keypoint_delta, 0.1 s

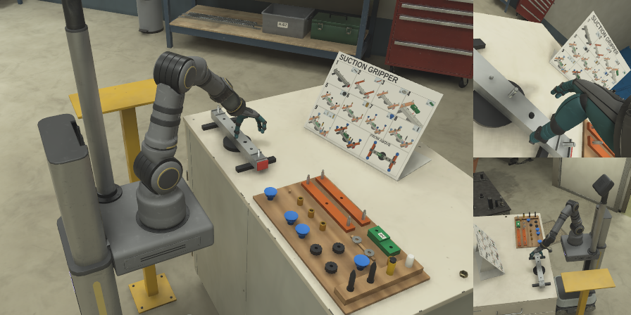R 45 897 1426, 0 100 0, 90 0 43, 80, tips 13 -6 104, 20 85 105, 5 87 105. Base. Camera 1885, 0 57 82, 100 -1 0

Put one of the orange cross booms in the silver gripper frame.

R556484481523501511475501488t500514500i500485500m500487500 B500500500
